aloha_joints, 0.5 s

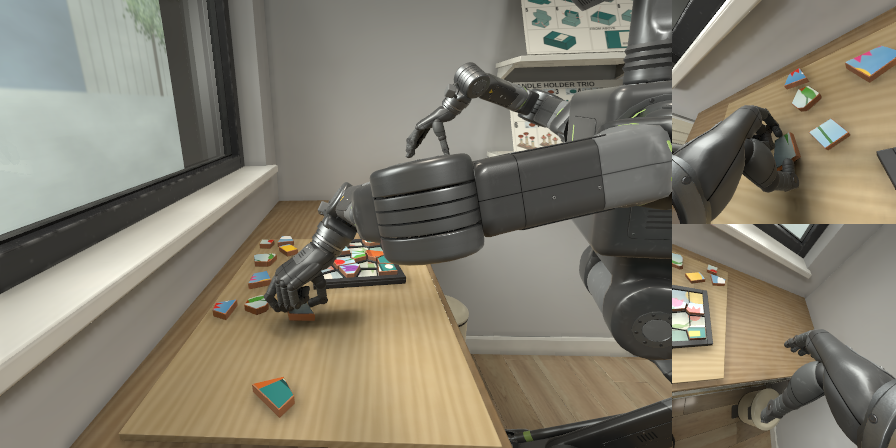R joints 128 80 -101 131 -104 88 -116, 394 -336 256, -1 0 -100, 97 -26 -1, 96, tips 15 -12 123, 21 106 124, 4 106 125, -13 107 122, -28 104 102. L joints 87 38 -100 98 46 -85 107, 547 220 29, 0 0 -100, -76 -65 0, 23, tips 17 -20 107, 17 -72 108, 6 -44 71, -10 -40 63, -21 -39 57. Torso joints 260. Base. Camera 254 754 395, 35 -88 -31, -93 -36 -3
[1.514, 0.670, -1.753, 1.705, 0.803, -1.488, 1.871, 0.24, 0.017, -0.020, 0.107, 0.017, -0.072, 0.108, 0.006, -0.044, 0.071, -0.010, -0.040, 0.063, -0.021, -0.039, 0.057, 2.230, 1.399, -1.760, 2.281, -1.819, 1.530, -2.025, 1.00, 0.015, -0.012, 0.123, 0.021, 0.106, 0.124, 0.004, 0.106, 0.125, -0.013, 0.107, 0.122, -0.028, 0.104, 0.102, 0.260, 0.000, 0.000, 0.000]

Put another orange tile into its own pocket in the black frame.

[1.624, 0.727, -1.732, 1.883, 0.853, -1.368, 1.569, 0.08, 0.017, -0.025, 0.105, 0.018, -0.066, 0.106, 0.006, -0.044, 0.065, -0.010, -0.040, 0.058, -0.021, -0.039, 0.053, 2.232, 1.398, -1.759, 2.280, -1.817, 1.532, -2.026, 1.00, 0.015, -0.012, 0.123, 0.021, 0.106, 0.124, 0.004, 0.106, 0.125, -0.013, 0.107, 0.122, -0.028, 0.104, 0.102, 0.259, 0.000, 0.000, 0.000]
